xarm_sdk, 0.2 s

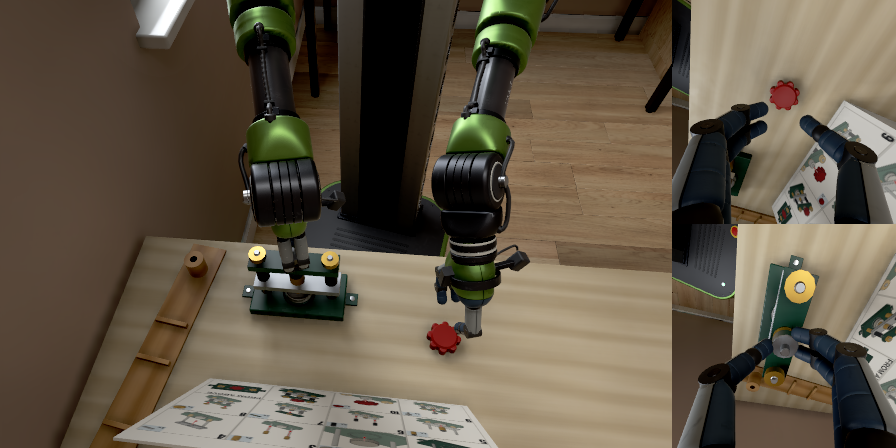R 494 -19 901, 1 0 -100, 85 52 1, 19, tips 0 -19 145, 12 16 146, -12 18 146. L 498 250 859, 0 0 -100, 88 48 0, 35, tips 0 26 145, 12 -26 147, -12 -26 147. Base. Camera 869 190 1542, -56 -20 -80, -31 95 -2
right.set_servo_cartesian([493.9, -18.7, 900.7, 179.5, 0.1, 121.3])
right.set_gripper_position(130)
right.move_thumb(0.0, -19.4, 145.1)
right.move_index(11.5, 16.4, 146.3)
right.move_middle(-11.5, 17.7, 146.3)
left.set_servo_cartesian([498.4, 249.9, 859.1, -179.9, 0.1, 118.4])
left.set_gripper_position(235)
left.move_thumb(0.0, 26.3, 145.1)
left.move_index(11.5, -25.5, 146.7)
left.move_middle(-11.5, -25.9, 146.7)
base.move(0.0, 0.0, 0.0)

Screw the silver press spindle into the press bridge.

right.set_servo_cartesian([493.9, -18.6, 900.8, 180.0, 0.0, 84.8])
right.set_gripper_position(28)
right.move_thumb(0.0, -6.6, 140.8)
right.move_index(11.5, 5.9, 142.5)
right.move_middle(-11.5, 7.8, 143.3)
left.set_servo_cartesian([498.5, 249.7, 859.1, -180.0, 0.0, 118.4])
left.set_gripper_position(238)
left.move_thumb(0.0, 26.4, 145.1)
left.move_index(11.5, -25.3, 146.7)
left.move_middle(-11.5, -26.4, 146.5)
base.move(0.2, 0.0, 0.0)
